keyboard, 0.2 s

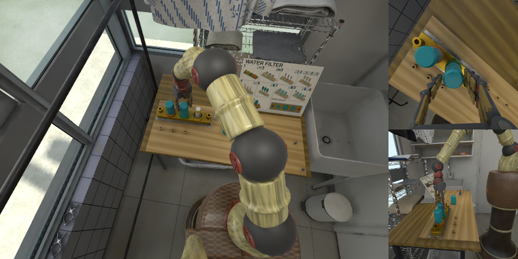R -59 922 609, 0 100 0, 84 0 55, 62. Base. Camera 1070, 0 90 44, 100 0 0

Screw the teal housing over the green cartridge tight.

> q11
